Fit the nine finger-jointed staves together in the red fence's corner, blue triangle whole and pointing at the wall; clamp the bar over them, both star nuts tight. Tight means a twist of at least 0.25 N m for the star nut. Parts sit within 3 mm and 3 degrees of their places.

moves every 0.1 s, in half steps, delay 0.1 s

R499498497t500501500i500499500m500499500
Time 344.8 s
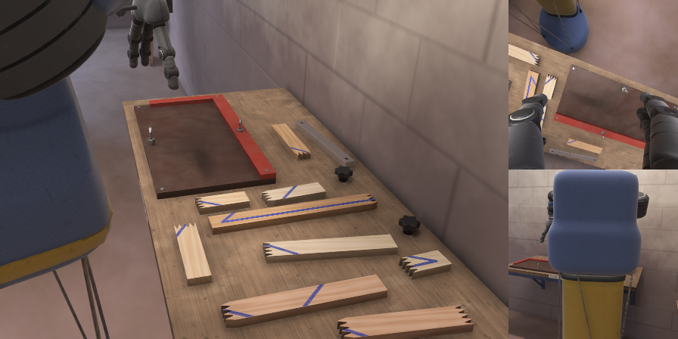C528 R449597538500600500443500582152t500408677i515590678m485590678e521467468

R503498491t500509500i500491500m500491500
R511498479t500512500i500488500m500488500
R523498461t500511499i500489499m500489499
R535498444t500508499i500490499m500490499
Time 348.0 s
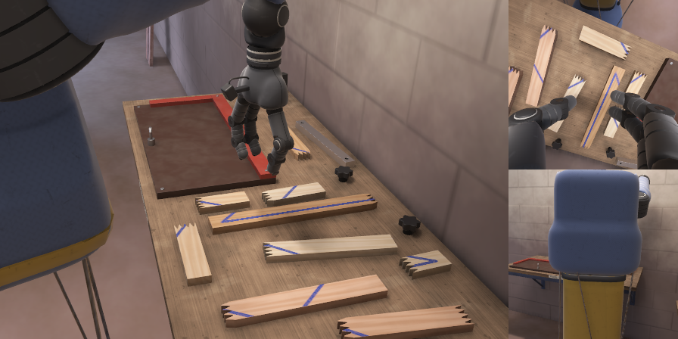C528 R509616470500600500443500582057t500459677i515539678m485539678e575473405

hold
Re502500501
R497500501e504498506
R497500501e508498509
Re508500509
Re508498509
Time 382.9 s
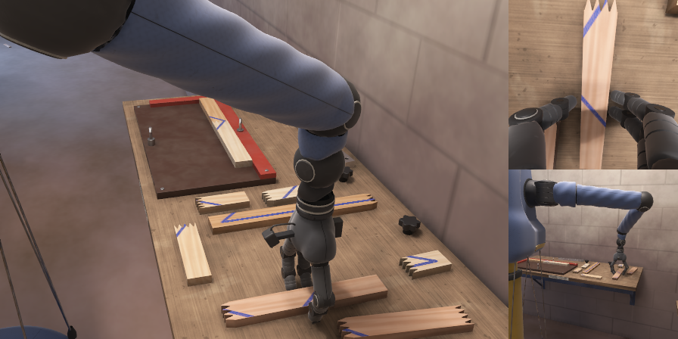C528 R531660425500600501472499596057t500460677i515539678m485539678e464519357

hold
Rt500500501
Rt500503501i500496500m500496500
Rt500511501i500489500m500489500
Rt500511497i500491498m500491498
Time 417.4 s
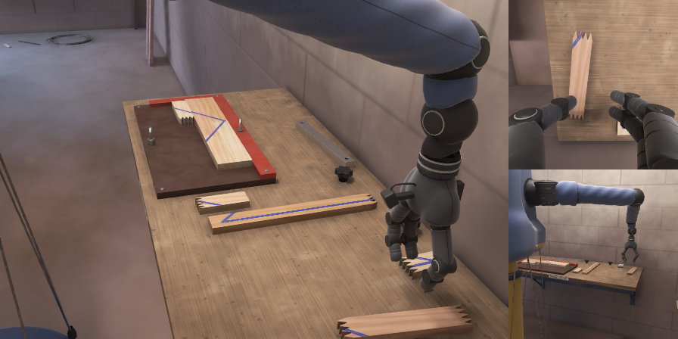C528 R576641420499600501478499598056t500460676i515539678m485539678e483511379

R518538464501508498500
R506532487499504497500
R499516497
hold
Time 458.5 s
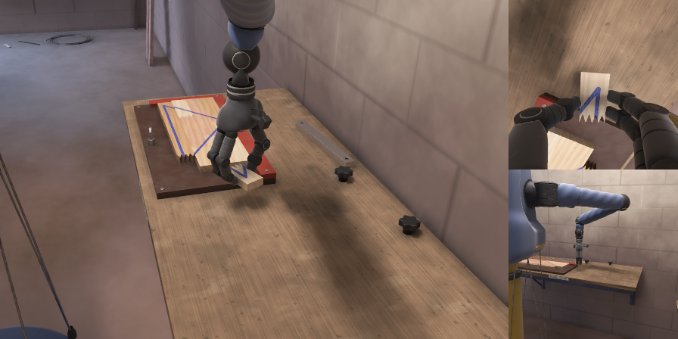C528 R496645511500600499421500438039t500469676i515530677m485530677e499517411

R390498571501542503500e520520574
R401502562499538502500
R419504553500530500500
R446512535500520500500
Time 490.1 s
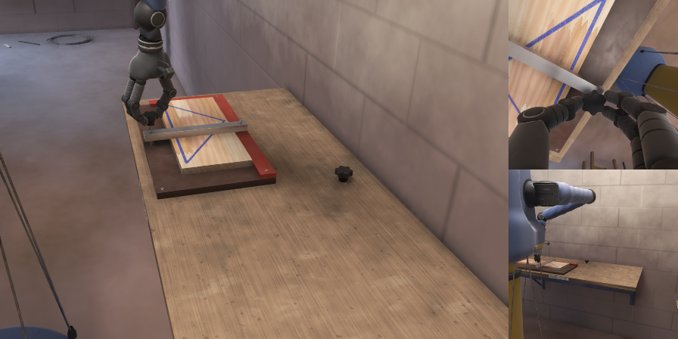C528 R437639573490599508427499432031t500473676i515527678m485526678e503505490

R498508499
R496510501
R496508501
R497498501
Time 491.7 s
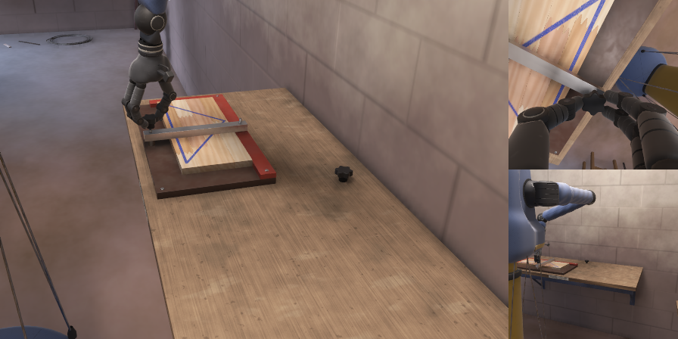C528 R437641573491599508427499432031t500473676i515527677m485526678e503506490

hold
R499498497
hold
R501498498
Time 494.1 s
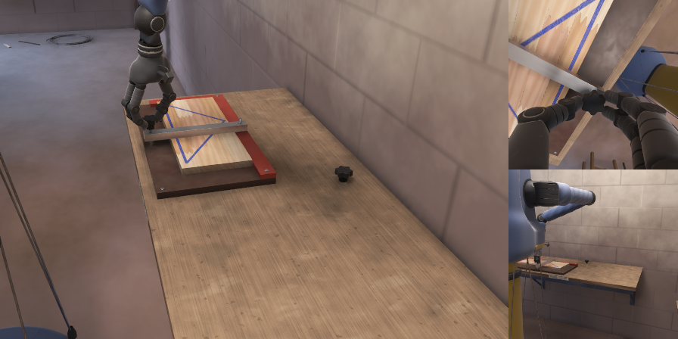C528 R436641574490599508427498432032t500472676i515527678m485526678e503507490

R496498494
R500498494t500524491i500481493
R502498494
R503498497
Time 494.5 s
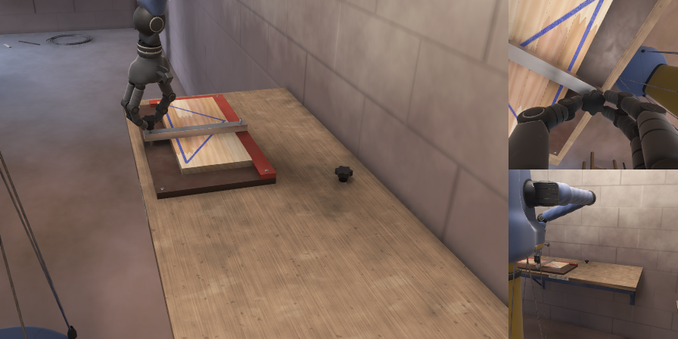C528 R436641573491599509427499432032t500472676i515527677m485525678e503507490

R504498499
R503498503
R503498505
R499498504
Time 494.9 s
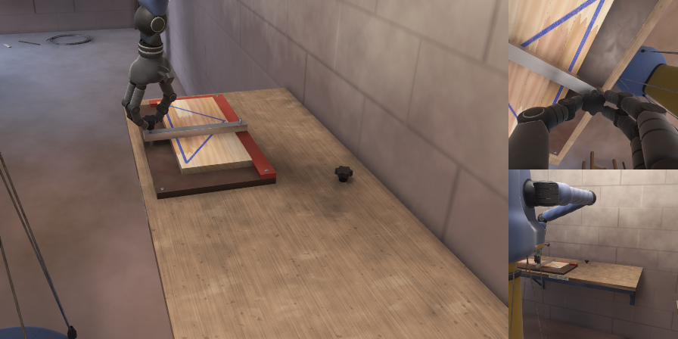C528 R437641573490599508427498432032t500472676i515527677m485526678e503508489

R496498501
hold
hold
hold
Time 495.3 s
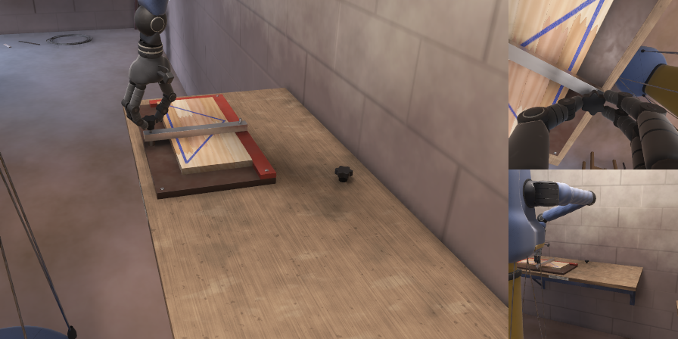C528 R437641573490599508427498432032t500472676i515527677m485526678e503508490

R498500499
R498504499
R498504499
R497504501
R497506501
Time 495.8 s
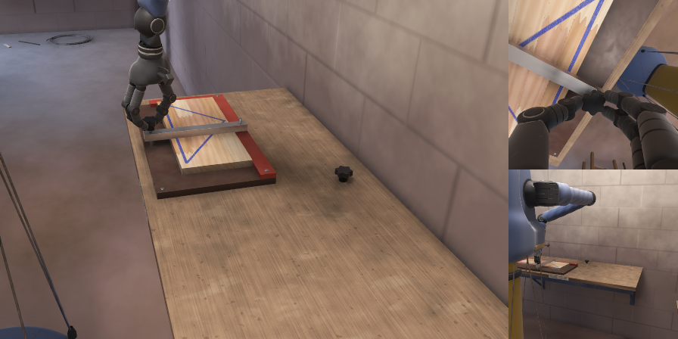C528 R437642573490599508427499432032t500472676i515527677m485526678e503508490

R498506499
R497498501
R498498499
hold
hold
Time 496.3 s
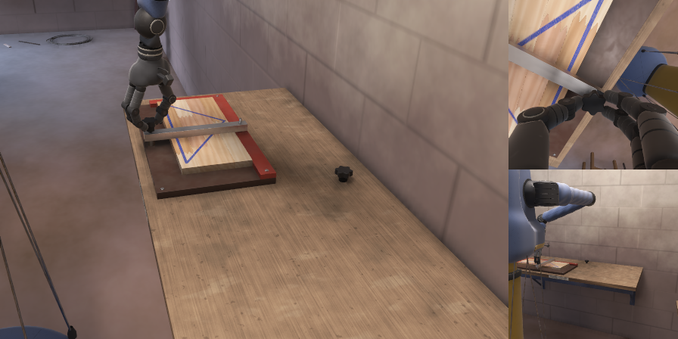C528 R436643573490599508427499432032t500472676i515527677m485526678e503509490

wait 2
Rt500520493i500486495m500485495
Rt500501500i500514500m500514500
Rt500501500
Rt500501500i500514499m500513499
R497498497t500501500i500510500m500510500
Rt500501500i500502500m500502500
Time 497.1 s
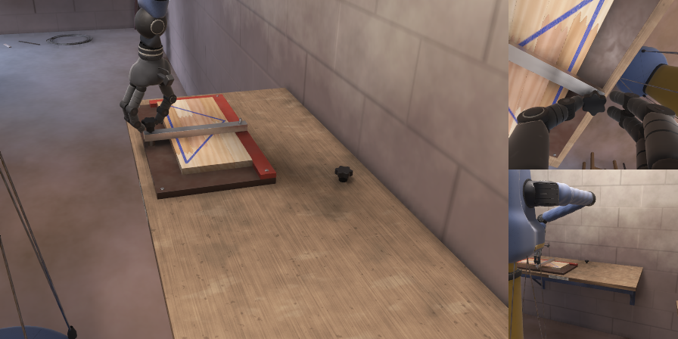C528 R437643573490599508427499432046t500471676i515540677m485539678e503509490

Ri500498501m500498501
Ri500496500
Ri500497500
hold
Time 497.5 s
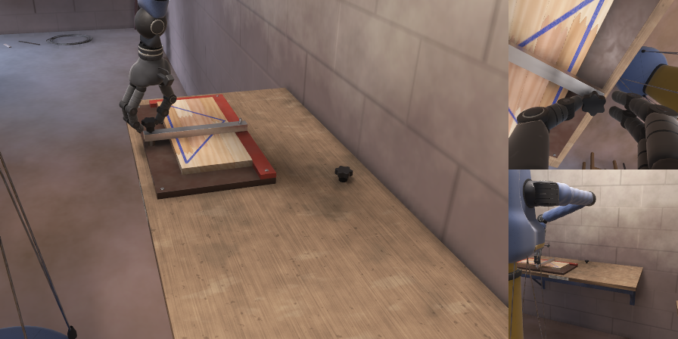C528 R437643573490599508427499432047t500470677i515540677m485539678e503509490

hold
R506496477491492491500
R511496455483484482500
R501496448485480487500t500503499
R485496451494480494500
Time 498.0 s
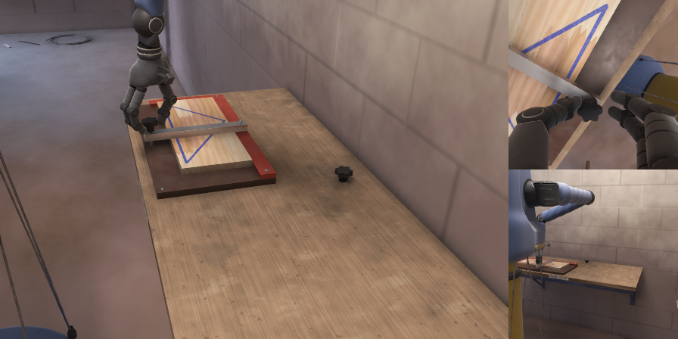C528 R439643568496600502431499428047t500469677i515539677m485538678e502505494

R472498459499480497500
R461498472500480500500e498498506
R453498495499480502500
R451498515498480499500
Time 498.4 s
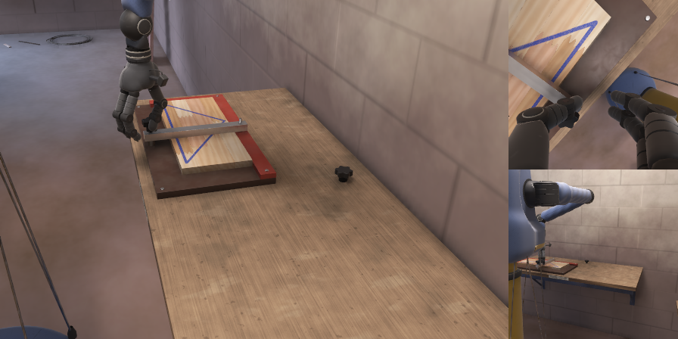C528 R434643559499600500442499419045t500471676i515539677m485538678e502504494

R459498533498480499500
R475498544500478500500
R496500549500478500500
R515500549500480500500
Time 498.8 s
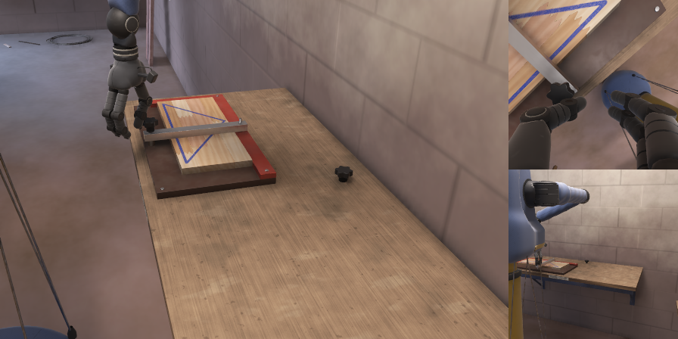C528 R426642564499600499455499411038t500478674i515539677m485538678e499504504

R537500542500482500500
R553500530500482500500e506488483
R568500510501482498500e511482466
R580500487501484498500e515484450
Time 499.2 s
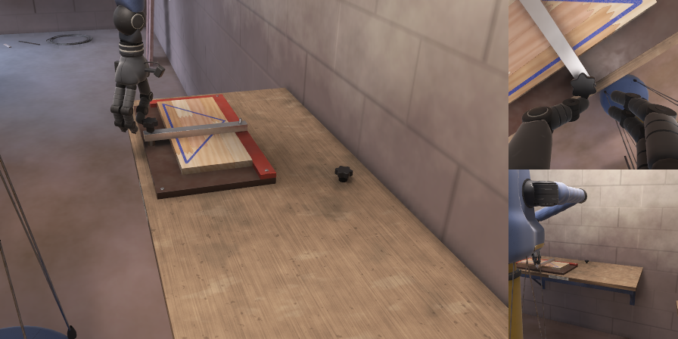C528 R429643573498600499470498405037t500479674i515539677m485538678e498503508

R559504463500484500500e516492446
R535500453500482500500e516492446
R510496451501480498500e513490454
R492496455501480498500
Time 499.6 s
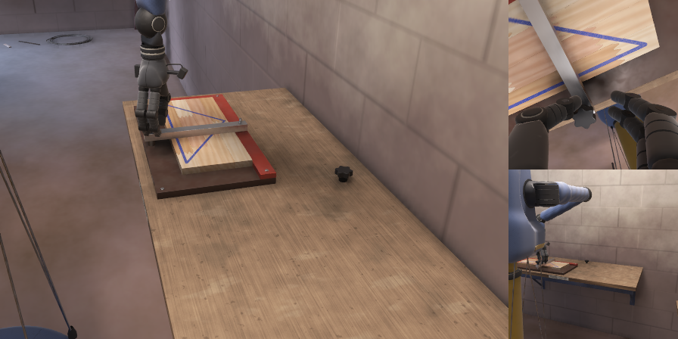C528 R443643567499600499483499401047t500469677i515539677m485538678e501500497

R477498463498482499500
R465500472498482499500
R457500490500480500500
R453500508500478500500
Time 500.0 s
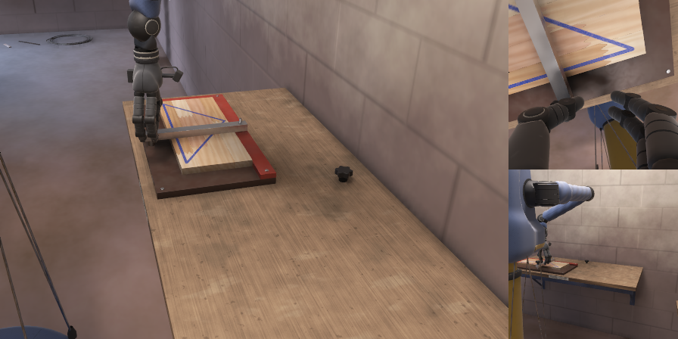C528 R439643558500600499497499400043t500473676i515539677m485538678e502499493

R460500527500480500500
R470500540498480499500e486500548
R487500551498480499500e485498546
R506500557500480500500e490492530
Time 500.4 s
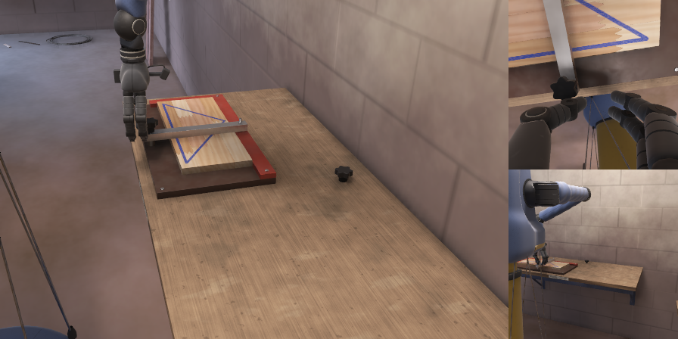C528 R431643563500600499514499401037t500478674i515539677m485538678e498500505

R529498552500482500500e497494509
R553498543501482498500e502490494
R572500524501484498500e505488479
R565504501500484500500
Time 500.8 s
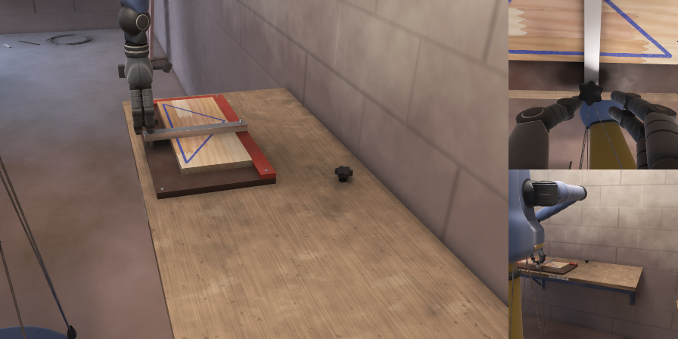C528 R434643572500600499528499404048t500468677i515539677m485538678e497498507

R551502479500484500500
R537496466501482498500
R518496458501480498500
R503496454500480500500
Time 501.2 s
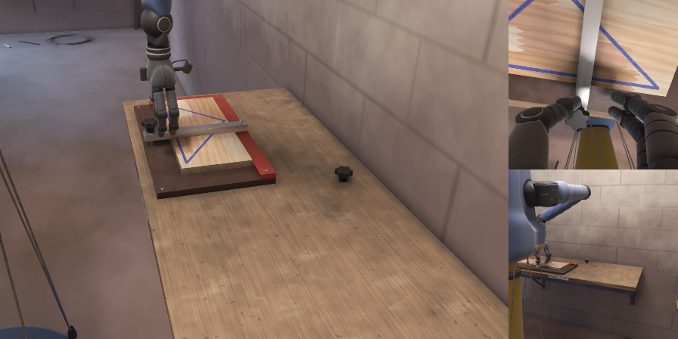C528 R447644569500600499540499408047t500468677i515539677m485538678e500496499

R484498459500480500500
R468500468500480500500
R456500485498480499500e497500516
R451500502498480499500e490500537
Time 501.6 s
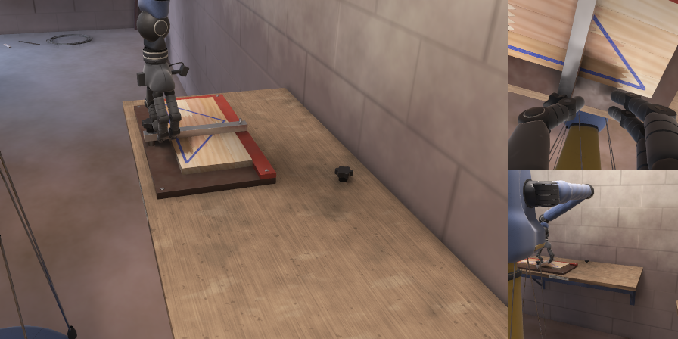C528 R445643560500600500553500415042t500474676i515539677m485538678e501495494

R454500523500480500500e484502547
R460500537500480500500e487504546
R478500552500480500500e484504547
R497500560500480500500
